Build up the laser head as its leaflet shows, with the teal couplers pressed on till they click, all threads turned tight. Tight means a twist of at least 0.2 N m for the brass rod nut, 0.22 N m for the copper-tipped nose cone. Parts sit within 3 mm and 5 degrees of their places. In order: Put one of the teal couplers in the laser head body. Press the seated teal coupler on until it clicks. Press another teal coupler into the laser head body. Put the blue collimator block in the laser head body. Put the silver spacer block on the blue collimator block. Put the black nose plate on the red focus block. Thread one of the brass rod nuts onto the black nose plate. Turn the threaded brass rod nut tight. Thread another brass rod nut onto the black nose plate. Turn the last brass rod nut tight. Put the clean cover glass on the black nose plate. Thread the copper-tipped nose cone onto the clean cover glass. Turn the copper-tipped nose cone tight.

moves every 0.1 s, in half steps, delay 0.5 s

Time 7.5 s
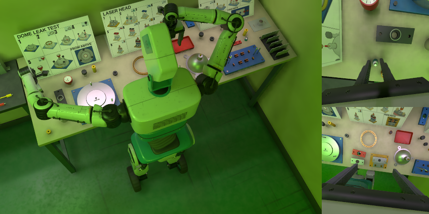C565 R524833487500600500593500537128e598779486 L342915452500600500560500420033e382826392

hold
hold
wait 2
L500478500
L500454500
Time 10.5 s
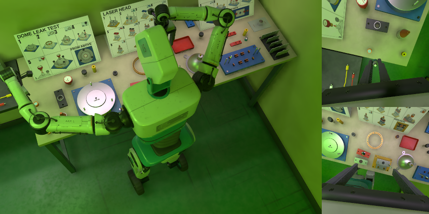C565 R511833484500600500586500551128e584779494 L336883421500600500572500431019e385817364

B491499577
L501498499 B491499579
B490499581
B490500583
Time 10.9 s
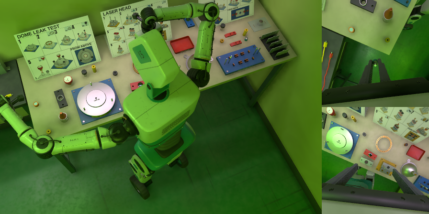C565 R494833477500600500574500567128e564779502 L336883381500600500584500446019e395817335

B490500583
B490499582
R500500500 B490499580
B491499579
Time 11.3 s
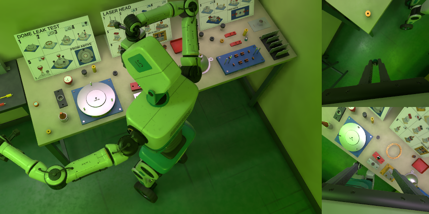C565 R475833464500600500553500585128e539779506 L348883328500600500596500471019e415817303

B491499576
B492499572
B492500568
B492500563
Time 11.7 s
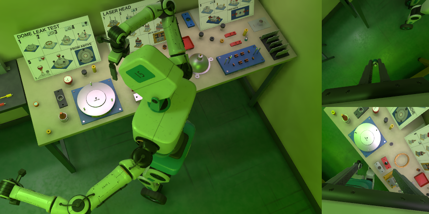C565 R463833449500600500534500594128e512779504 L369883289500600500600500492019e443817276

L499500501 B493500558
R501500501 B494500552
B495500545
B495499538
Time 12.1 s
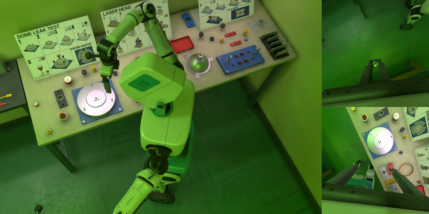C565 R454833432500600500512500599128e490779496 L397883255500600500599500515019e473817259

L499500501 B496499531
B497500524
B498500516
R500500500 L499500501 B499500508
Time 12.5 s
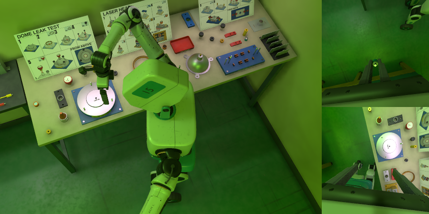C565 R450833418500600500496500600128e475779487 L422883235500600500595500530019e496817251

B498500502
R500500503 B492500498
L500500500 B483500496
B474500495
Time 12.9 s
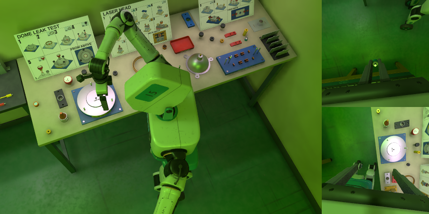C565 R449833412500600500488500599128e469779483 L435883227500600500593500538019e507817248

B466501493
B458501491
B451500490
B446500489
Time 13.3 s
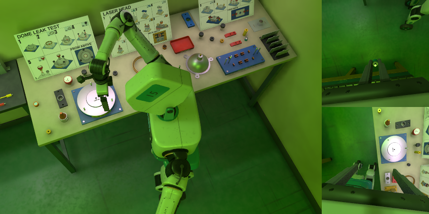C565 R452833412500600500488500599128e472780484 L438883228500600500593500537019e510817249

B441501488
B437501487
B434501486
B431501486
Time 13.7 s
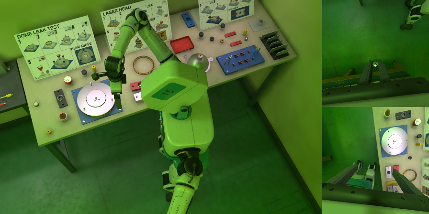C565 R470833416500600500491500600128e492780487 L452883232500600500594500535019e524817252

B430501486
B431501486
B432501486
B434501486
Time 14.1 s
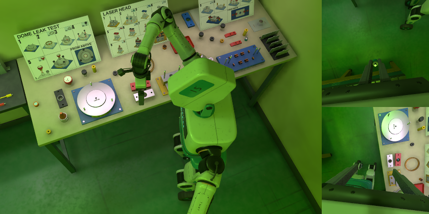C565 R499833422500600500495500600128e524780491 L473883238500600500595500531019e546817255

B437500487
B442500488
B447501489
B453501490
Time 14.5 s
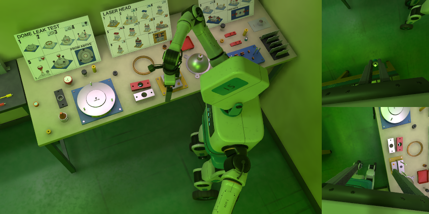C565 R531833426500600500499500600128e559780495 L497883244500600500596500527019e571817258

B460500491
B468500493
B475500495
B483500497
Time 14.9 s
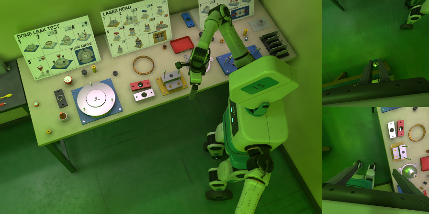C565 R562833430500600500503500600128e589780497 L520882249500600500597500523019e592817259

hold
B500500496
B506500488
B510500477
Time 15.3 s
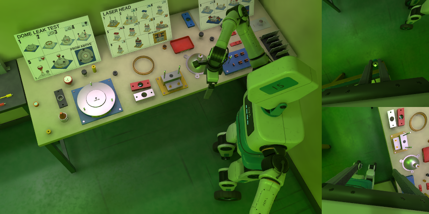C565 R575833431500600500505500600128e606779498 L530882251500600500598500521019e604817260

L497500503 B515500467
B519499457
L497500503 B523499449
R500502503 B527498441
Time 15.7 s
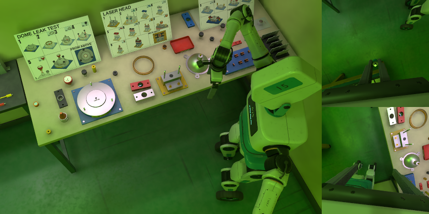C565 R576833432500600500507500600128e609779498 L528883253500600500598500520019e603817261

B530498434
R500500503 L497500503500502500500 B532498428
B534498425
B535497422
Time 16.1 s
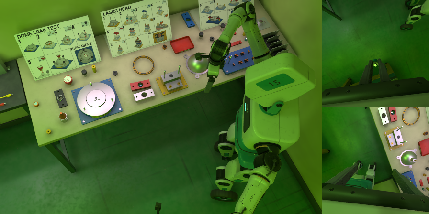C565 R574833443500600500519500598128e615779505 L504883271500600500600500507019e579817270

B535497421
L501498501 B535497421
B535498424
B533498427
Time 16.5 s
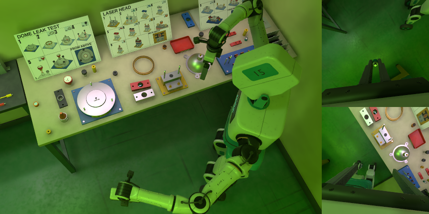C565 R575833462500600500540500592128e628780514 L469883309500600500599500485019e542817292

B531498431
B528498437
B525499445
L500500497 B521499454
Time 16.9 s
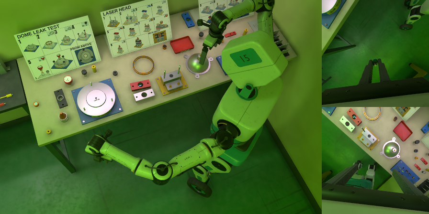C565 R580833485500600500562500578128e643780520 L438883366500600500591500459019e508816325

L499500496501500501500 B517500463
B513500472
R500500497 L500498497 B508500482
R497500497 L502498496
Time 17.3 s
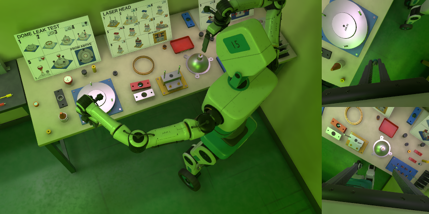C565 R587833498500600500575500567128e657780522 L427883404500600500583500445019e486816358

hold
L500500497
hold
hold
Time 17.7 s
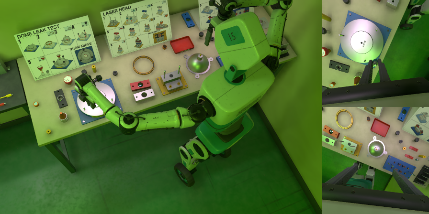C565 R591833505500600500580500560128e663780523 L424883425500600500578500437019e478817373

hold
hold
L518500505500498500500
L540500515500494500500
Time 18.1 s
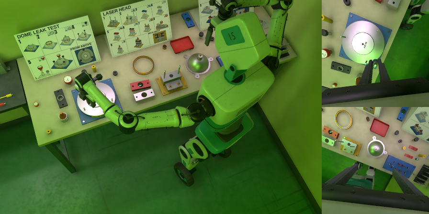C565 R591833504500600500580500560128e663780523 L424883425500600500578500437019e478817373

L564500526500488500500
L583502533501486499500
L596502535500484497500
L600502537500484497500
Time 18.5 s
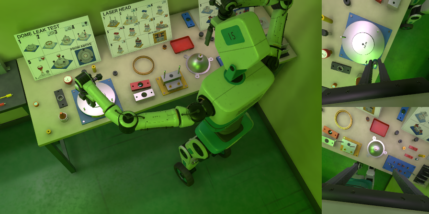C565 R591833504500600500580500560128e663780523 L425883425500600500578500438019e478817372

L601502539500484497500
L601502539500484497500
L601504539500484497500e498492510
L601504539499484499500e496486520
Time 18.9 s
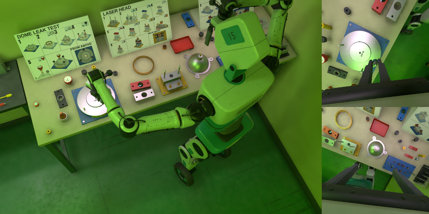C565 R591833504500600500580500560128e663780523 L442883432499600500584501446019e480817367

L600502540499482499500
L600502540501482499500
L600502540501484499500
L601502539500484497500
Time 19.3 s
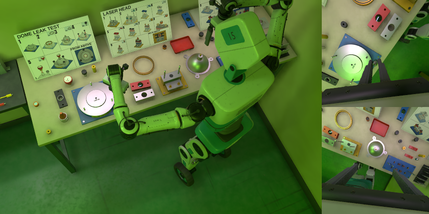C565 R591833504500600500580500560128e663780523 L464884440499600500590501457019e480817367

L601502539500484497500
L598502538501484499500
L598502538501482499500e501484574
L598502538500482497500e506482583
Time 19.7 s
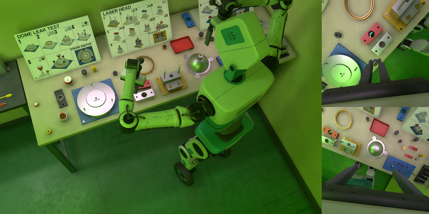C565 R591833504500600500580500560128e663780523 L485884449499600500595501469019e478815375

L598502538499484499500e510484587
L597506537501484499500e517490589
L582528532501486499500e518502578
L561548523501490499500
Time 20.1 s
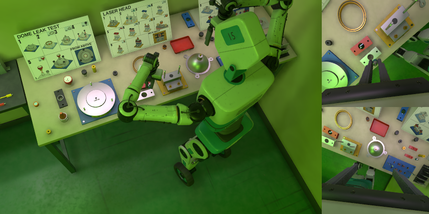C565 R591833504500600500580500560128e663779523 L510885459499600500598500483019e477812389

L533552513501494499500
L511540503
L500522500
hold
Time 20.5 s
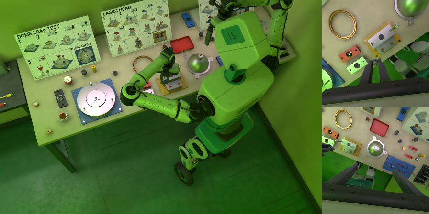C565 R591833505500600500580500560128e663779523 L529889466500600499600500493019e481810408

hold
L500500500
hold
L505508503
